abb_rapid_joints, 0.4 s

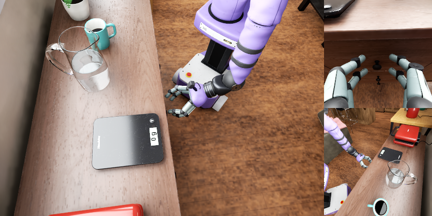R joints -30 54 2 116 -97 55 -102, 558 75 712, 58 -58 -57, -70 -71 0, 54, tips 18 -36 146, 18 34 148, -18 34 147, -18 -34 147. Torso joints 441. Camera 886 247 1401, -38 -25 -89, -62 78 4
MoveAbsJ [-30.4,54.5,1.9,116.0,-97.2,55.0,-101.5], vmax, fine, tool0;
g_MoveTo 54.3;
Set_thumb [18.4,-36.2,146.5];
Set_index [18.4,34.1,147.9];
Set_middle [-18.4,34.1,146.6];
Set_ring [-18.4,-34.0,146.7];
Set_torso [441.1];

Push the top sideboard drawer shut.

MoveAbsJ [-35.7,49.6,5.7,119.1,-88.9,59.0,-103.8], vmax, fine, tool0;
g_MoveTo 106.2;
Set_thumb [18.6,-63.8,146.4];
Set_index [18.4,63.4,146.4];
Set_middle [-18.4,63.3,146.7];
Set_ring [-18.4,-63.1,146.9];
